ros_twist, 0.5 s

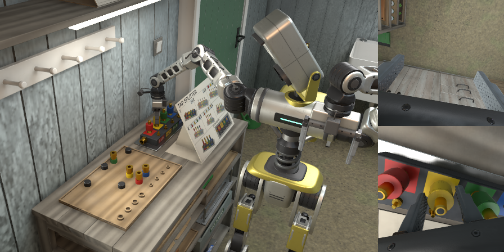R -156 -677 903, 1 0 -100, -87 -49 0, 45. L 381 135 1311, 0 0 -100, 0 100 0, 110. Base. Camera 1292 155 1857, -78 -35 -51, -44 90 6

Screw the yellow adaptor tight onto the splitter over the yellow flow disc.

right_twist: {linear: {x: -0.001, y: -0.002, z: 0.000}, angular: {x: 0.00, y: 0.01, z: 1.70}}
right_gripper: {position: 0.045}
left_twist: {linear: {x: 0.000, y: 0.000, z: 0.000}, angular: {x: 0.00, y: 0.00, z: 0.00}}
left_gripper: {position: 0.110}
cmd_vel: {linear: {x: 0.000, y: 0.000}, angular: {z: 0.000}}
